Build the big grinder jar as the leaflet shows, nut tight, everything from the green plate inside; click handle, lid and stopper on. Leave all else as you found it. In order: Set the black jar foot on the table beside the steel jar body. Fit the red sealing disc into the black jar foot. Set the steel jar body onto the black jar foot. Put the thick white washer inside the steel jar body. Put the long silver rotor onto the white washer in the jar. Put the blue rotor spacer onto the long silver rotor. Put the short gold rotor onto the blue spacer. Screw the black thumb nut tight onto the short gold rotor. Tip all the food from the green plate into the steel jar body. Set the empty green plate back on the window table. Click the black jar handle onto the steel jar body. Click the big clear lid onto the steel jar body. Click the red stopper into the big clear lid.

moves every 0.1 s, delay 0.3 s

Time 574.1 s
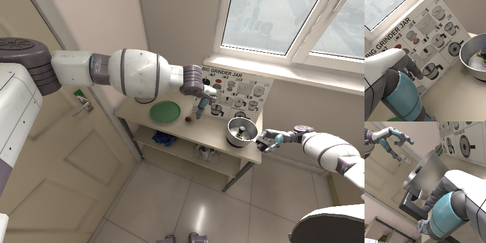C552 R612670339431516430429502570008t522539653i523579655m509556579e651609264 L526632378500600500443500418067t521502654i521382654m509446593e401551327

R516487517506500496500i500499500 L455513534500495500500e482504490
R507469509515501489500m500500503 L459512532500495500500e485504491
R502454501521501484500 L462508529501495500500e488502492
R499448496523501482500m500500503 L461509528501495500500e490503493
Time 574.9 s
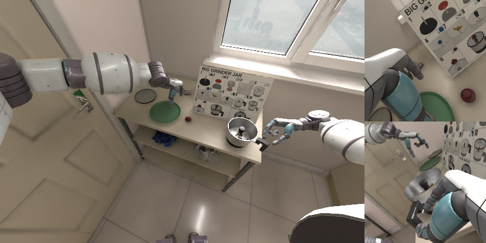C552 R617651345439553441429496571017t521532653i523584655m509555589e667583254 L488642407500600500456500410067t521502654i521382654m509446593e386554319

R491455502521501485500 L464509528501496500500
R487458503522500484500m500500501e503416486 L463509528501495500500e498504499
R480480507523500483500e500444488 L459511530501495500500e501504501
R473510513524501482500 L455513534501495500500e503508501
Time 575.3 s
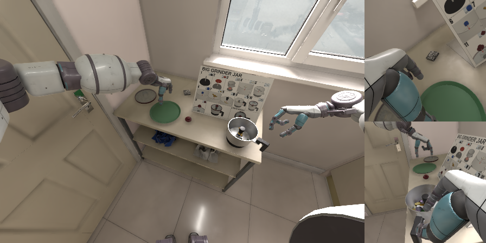C552 R616633345455582465428491569017t521532653i523584655m509555592e676548244 L471647419500600500461500408067t521502654i521382654m509446593e385557317

R473525515522500484500 L454514537501495500500e506512502
R478522514518500487500 L455514537500495501500e509514504
R486513509512500492500 L455512536501494501500e513515506
R493505503506500497500 L456512534501494500500e516517507
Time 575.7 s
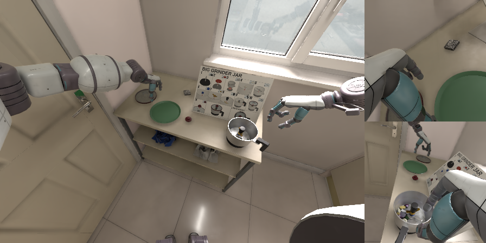C552 R608629351479598495426487566017t521532653i523584655m509555593e676535243 L453652433501600500468501405067t521502654i521382654m509446593e387560319

L462508530501495500500
L471509522501497501500
L483505514501498501500
L494502506
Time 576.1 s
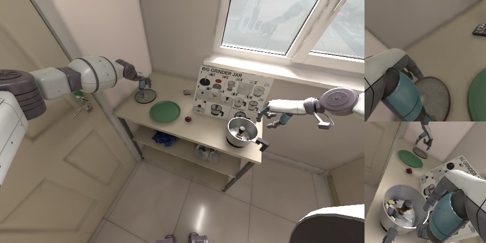C552 R604634354489599509424486564017t521532653i523584655m509555593e676536243 L433657448501600500476500403067t521502654i521382654m509446593e393568321

hold
L501500500
hold
hold
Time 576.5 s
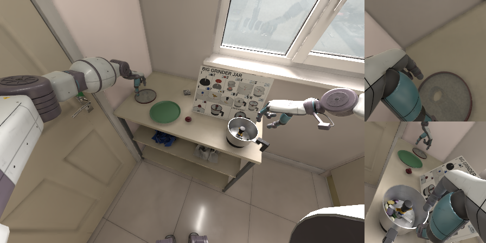C552 R603634354489599510424485564017t521532653i523584655m509555593e676536243 L426659452501600500478500402067t521502654i521382654m509446593e396570322

hold
L501499501
hold
L501499500
hold
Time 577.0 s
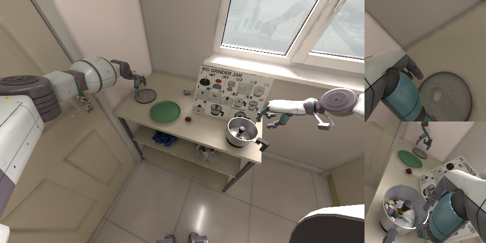C552 R603634354489599510424485564017t521532653i523584655m509555593e676536243 L427659453500600501478501402067t521502654i521382654m509446593e396570322

hold
hold
Lt500502500i502498501m499500508
Lt500506499i506493500m498491531
